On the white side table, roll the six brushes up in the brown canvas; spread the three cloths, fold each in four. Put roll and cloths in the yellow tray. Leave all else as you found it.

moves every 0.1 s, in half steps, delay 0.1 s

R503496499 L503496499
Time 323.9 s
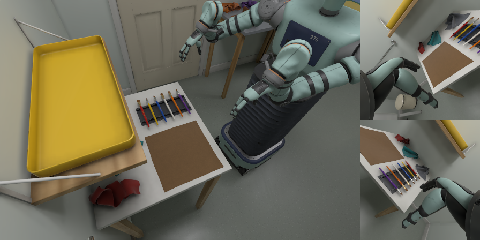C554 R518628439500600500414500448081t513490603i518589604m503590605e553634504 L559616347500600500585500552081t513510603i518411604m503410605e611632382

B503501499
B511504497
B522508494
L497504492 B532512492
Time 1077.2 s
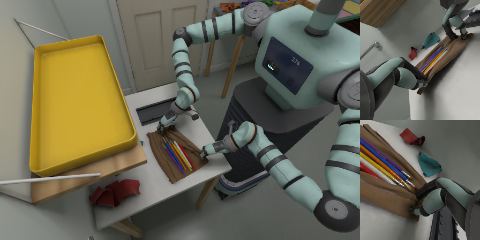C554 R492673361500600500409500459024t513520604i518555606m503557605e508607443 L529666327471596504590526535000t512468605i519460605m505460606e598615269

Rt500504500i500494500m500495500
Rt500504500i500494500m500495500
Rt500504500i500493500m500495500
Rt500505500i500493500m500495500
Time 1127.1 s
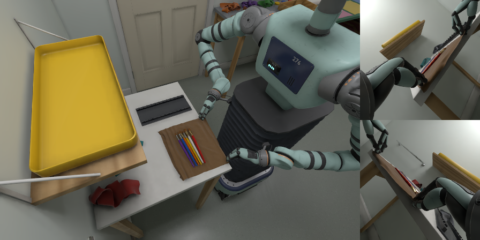C554 R533674381462576448455435438000t512532605i517540605m504541606e536630484 L557674329436576507576565492000t511456602i518464603m502461606e674648318

hold
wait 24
Lt505484491i498512493m502508495
L501504498499500502500t504495497i499503498m502501498
L504504497t502511502i501490502m500491500
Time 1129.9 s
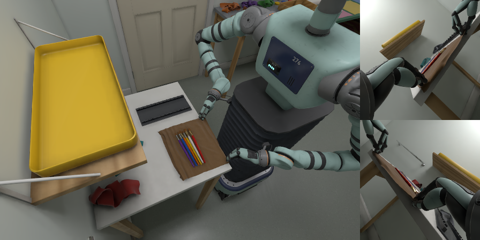C554 R533674381462576448455435438000t512532605i517540605m504541606e536630484 L557674329436576507576565492000t511455601i517464603m503461606e674648318

L505504498501500503500t501520503i501484503m500489500
L504502500502500505500i501482503m500488500
L504500500m500489501
L504500497501500503500
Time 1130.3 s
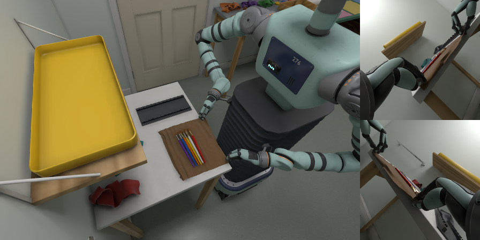C554 R533674381462576448455436438000t512532605i517540605m504541606e536630484 L558675329433574507574567492000t511455598i517463600m503455603e675648317

L504500497
L503502499499500502500t503518505i501485504
Lt502513502i500489501m501493500
L500500500t501511501i499490500m501491500
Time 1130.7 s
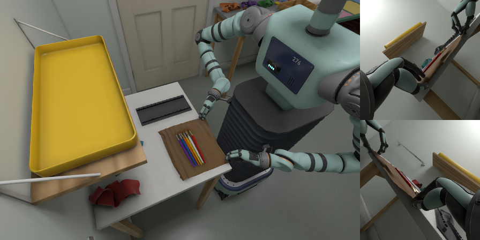C554 R533674381462576448455436438000t512532605i517540605m504541606e536630484 L558676328432573507573568492016t512474604i518447605m503446605e676647316

L501502498
L499502497m500496500
L498500499
L498500499
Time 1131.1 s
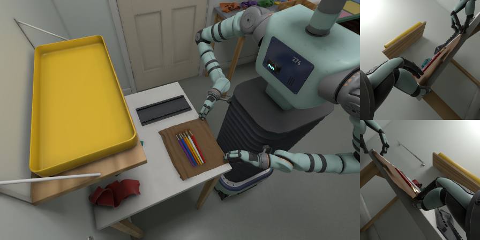C554 R533674381462576448455436438000t512532605i517540605m504541606e536630484 L558677328432573507573568492033t513483605i517438605m504438605e675647315

L498500499
L498500499
L499500497
L496500498
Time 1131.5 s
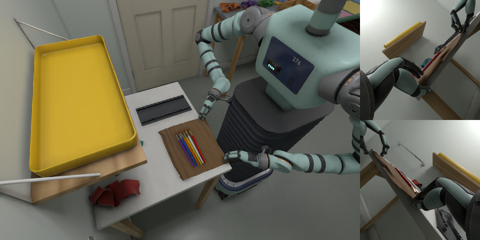C554 R533674381462576448455436438000t512532605i517540605m504541606e536630484 L557677328432573507573568492034t513484605i517438605m504438605e675647315

L496500498
L495498497
L492498498
L492498498
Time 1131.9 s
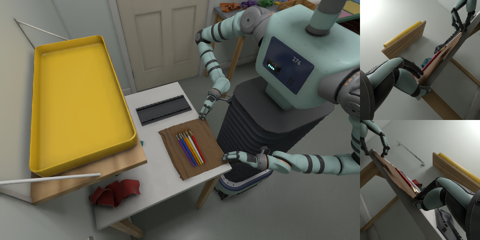C554 R533674381462576448455436438000t512532605i517540605m504541606e536630484 L556678327432573507573568492034t513484605i517438605m504438605e674648315

L494496499
hold
L500498500
hold
hold
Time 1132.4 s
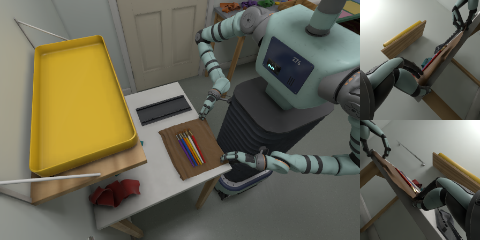C554 R533674381462576448455436438000t512532605i517540605m504541606e536630484 L555678327432573507573568492034t513484605i517438605m504438605e672649314

L502496501t500499500i500501500m500501500
Lt500495499
L504496502t500490498i500504499m500502499
L503494504t500496500i500504500m500504500
Lt500501500i501500500m500500501
L502496501t500497500i500502500m500501500
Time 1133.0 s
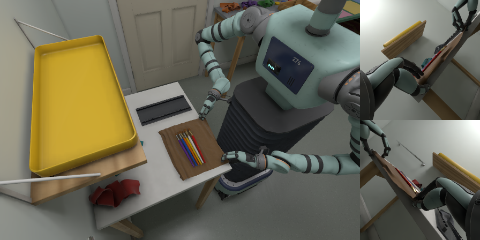C554 R533674381462576448455436438000t512532605i517540605m504541606e536630484 L555677327432573507573568492025t513478604i517441605m504440605e673649315

L504496502t500494499i500503500m500502500
Lt500493499i500504500m500503499
L502494501t500493498i500504499m500503499
L502494501t500497500i500502500m500502500
